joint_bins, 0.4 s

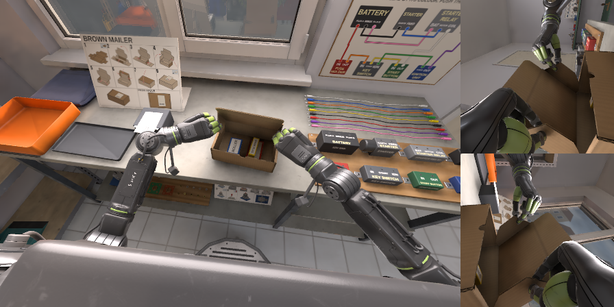R joints 3 43 -27 123 38 -11 -44, 470 -115 148, 87 19 -45, 10 83 54, 0, tips 14 40 123, 17 53 124, 7 45 62, -10 43 56, -22 42 51. L joints 8 20 -7 105 -86 51 71, 502 90 146, 78 -47 -43, 18 81 -55, 0, tips 14 -39 123, 17 -54 124, 7 -45 63, -10 -43 56, -22 -42 51. Torso joints 395. Base. Head 6 56. Camera 91 7 592, 56 6 -83, 10 -100 0

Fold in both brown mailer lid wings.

114 127 116 114 108 176 108 0 128 128 128 128 128 128 128 128 128 128 128 128 128 128 128 111 114 139 117 156 136 60 0 128 126 127 128 131 127 128 128 128 128 128 128 128 128 128 128 128 128 128 128 128
